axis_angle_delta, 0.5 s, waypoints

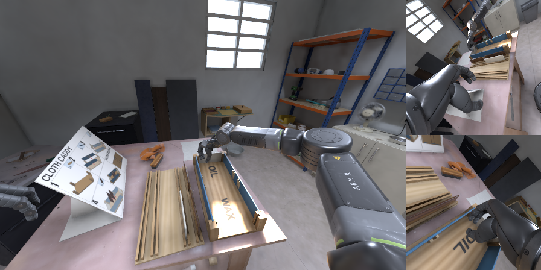R 630 -277 113, 6 2 -100, 96 27 6, 20, tips 15 29 125, 24 64 125, 6 64 125, -10 40 66, -21 39 60. L 368 241 274, 10 -19 -98, -46 86 -21, 54, tips 15 -12 124, 24 -81 125, 6 -81 125, -10 -40 66, -21 -39 60. Base. Head -23 24. Camera 95 -36 542, 82 -35 -44, -39 -92 1

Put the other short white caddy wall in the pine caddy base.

right position: -9.4 8.5 -0.2; rotation: -0.01 0.01 1.00 31.7; gripper: 2.0; thumb: 0.0 0.0 0.0; middle: 0.0 0.0 0.0; ring: 0.0 0.0 0.0; little: 0.0 0.0 0.0
left position: 0.0 0.0 0.0; gripper: 5.4; thumb: 0.0 0.0 0.0; index: 0.0 0.0 0.0; middle: 0.0 0.0 0.0; ring: 0.0 0.0 0.0; little: 0.0 0.0 0.0
base: 0.0 0.0 0.0
